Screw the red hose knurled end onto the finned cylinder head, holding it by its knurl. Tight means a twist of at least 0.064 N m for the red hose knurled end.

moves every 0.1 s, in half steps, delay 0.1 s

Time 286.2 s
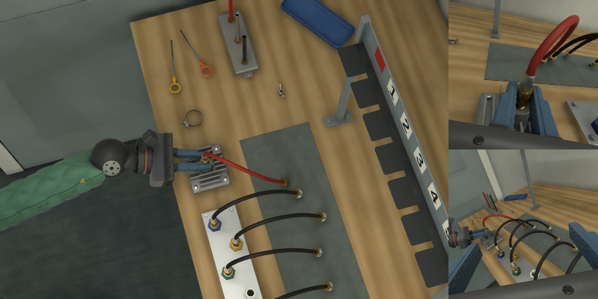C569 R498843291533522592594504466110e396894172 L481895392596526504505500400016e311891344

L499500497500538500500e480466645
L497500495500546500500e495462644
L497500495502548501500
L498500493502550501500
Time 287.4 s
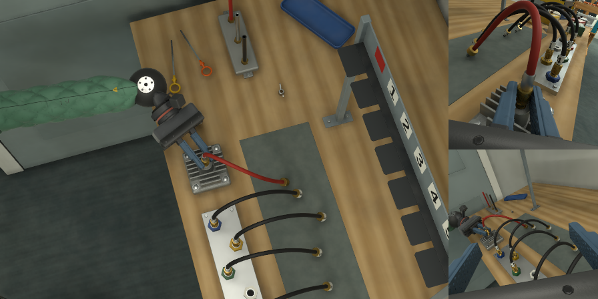C569 R498843291533522592594503466110e396894171 L480895390554526420417500444017e328872409

hold
L497498497502506501500
hold
hold
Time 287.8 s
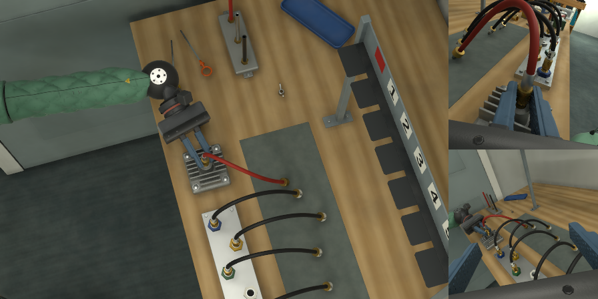C569 R498843291533522592594503466110e396894171 L480895390548526416413500451016e330871411

L496498494500510500500
L496498494500520500500
L496498494500530500500
L494498494500536500500
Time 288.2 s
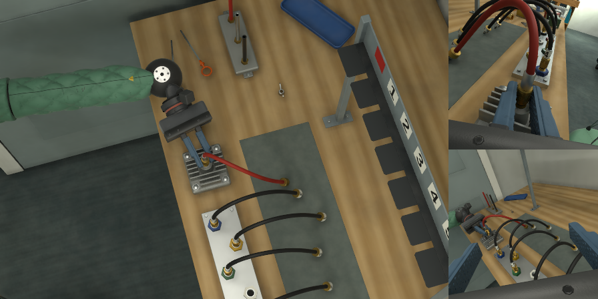C569 R498843291533522592594503466110e396894171 L480895390540526412409500459017e336870415

L494498494500538500500
L494498494502538501500e567492526
L494498494502532501500e560494517
L494498494501524498500
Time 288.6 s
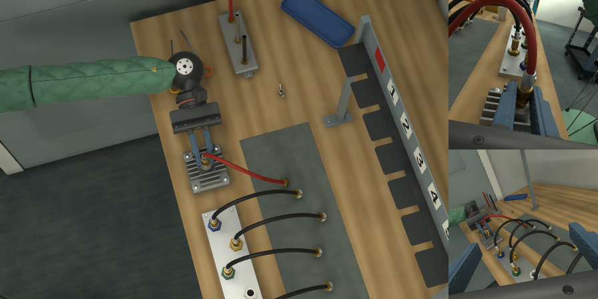C569 R498843291533522592594503466110e396894171 L479896390515526405401499484017e348867421

L494498494501514498500
hold
hold
L494498494500502500523
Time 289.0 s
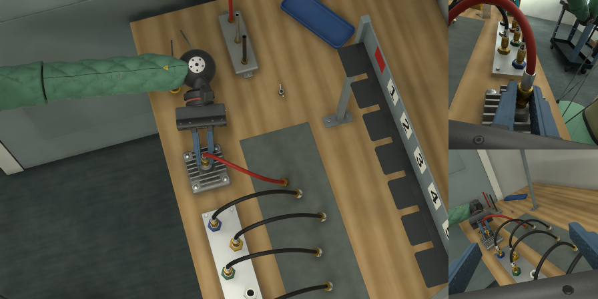C569 R498843291533522592594503466110e396894171 L479896390508526404400500491016e350867422

hold
hold
L499496497500502500500
hold
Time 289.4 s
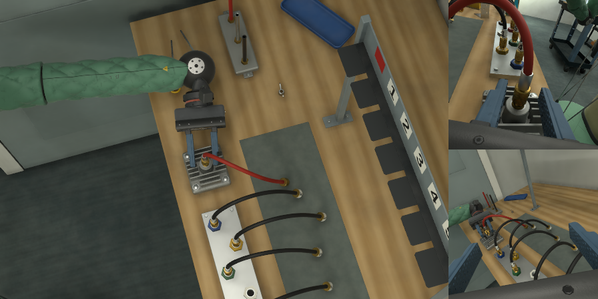C569 R498843291533522592594503466110e396894171 L478896389507526404400500492039e350867422

hold
L497492510
L494480530
L491470546500494500500
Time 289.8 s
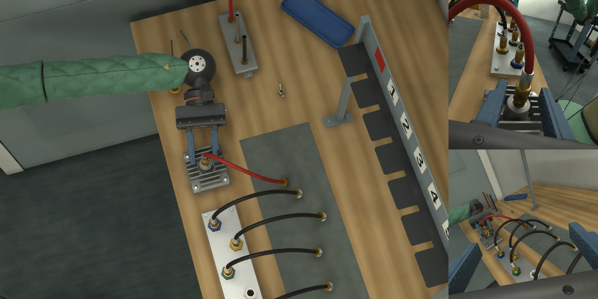C569 R498843291533522592594503466110e396894171 L478894392507525404400500493039e350866423

L488462551500486500500
L481456544500476500530
L480454536500468500500
L479454533500464500500
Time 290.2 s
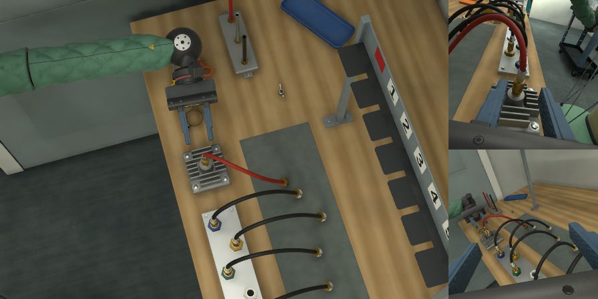C569 R498843291533522592594503466110e396894171 L475886403523526406403500476040e339862425

L477456530500466500500
L481460527500468500500
L484468522500474500500
L489480515500484500500
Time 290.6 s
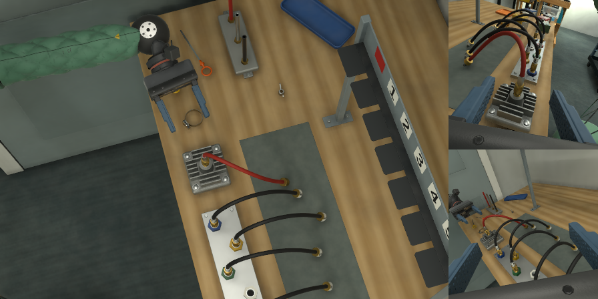C569 R498843291533522592594503466110e396894171 L471878409544526414411500454069e325860422

L496490505
hold
hold
hold
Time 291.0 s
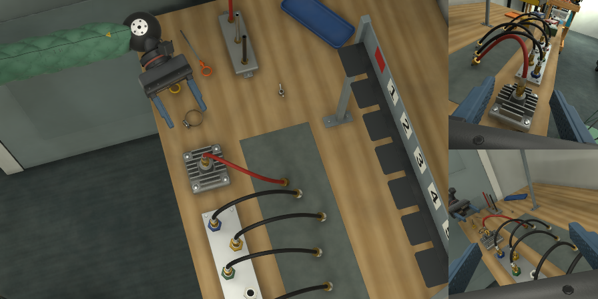C569 R498843291533522592594503466110e396894171 L471877410546526415412499452069e324860422

L497496497
hold
L497496495500498500500
hold
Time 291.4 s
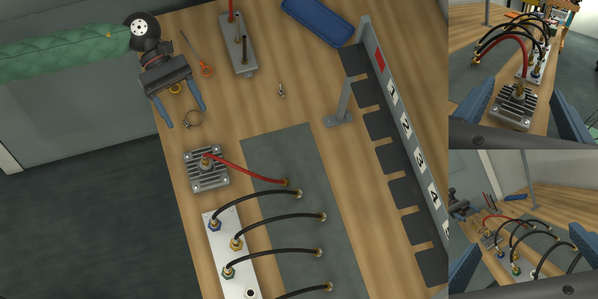C569 R498843291533522592594503466110e396894171 L470877410547526416413499451069e323860422

hold
hold
hold
hold
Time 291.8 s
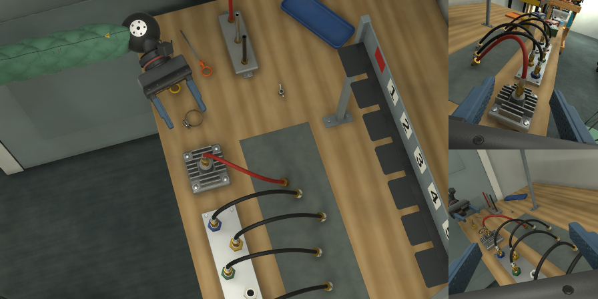C569 R498843291533522592594503466110e396894171 L470877410547526416413499451069e323860421

hold
hold
hold
hold
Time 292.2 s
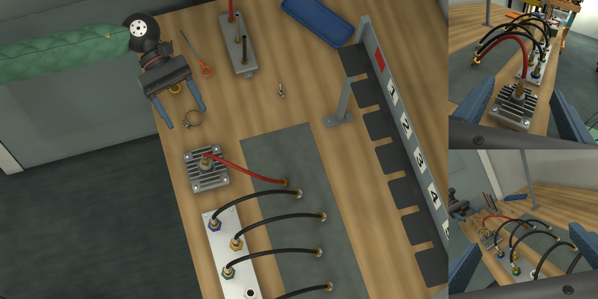C569 R498843291533522592594503466110e396894171 L470877410547526416413499451069e323860421

done
